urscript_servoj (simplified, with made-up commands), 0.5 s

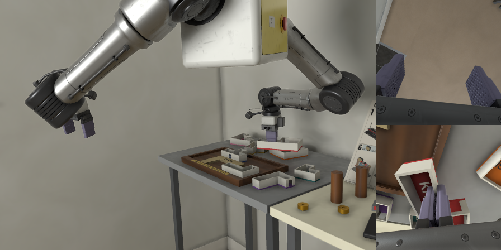R joints -47 6 46 121 -145 88 -31, 44 -492 106, 0 -1 -100, -6 -100 1, 1. L joints 54 11 -61 77 56 -91 134, 561 1 233, 0 -16 -99, -98 18 -3, 94. Torso joints 686. Base. Camera -282 861 462, 45 -87 -20, -89 -44 -6
right: servoj([-0.8151, 0.0998, 0.8066, 2.1202, -2.5379, 1.5374, -0.5386])
right: rq_move(251)
left: servoj([0.9378, 0.1850, -1.0731, 1.3369, 0.9737, -1.5869, 2.3319])
left: rq_move(0)
set_torso([0.686])
set_base([0.000, 0.000, 0.0000])

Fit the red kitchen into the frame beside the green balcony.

right: servoj([-0.6596, 0.1501, 0.6016, 2.1963, -2.6802, 1.6680, 0.0384])
right: rq_move(255)
left: servoj([0.9384, 0.1861, -1.0724, 1.3389, 0.9749, -1.5889, 2.3324])
set_torso([0.685])
set_base([0.000, 0.000, -0.0001])
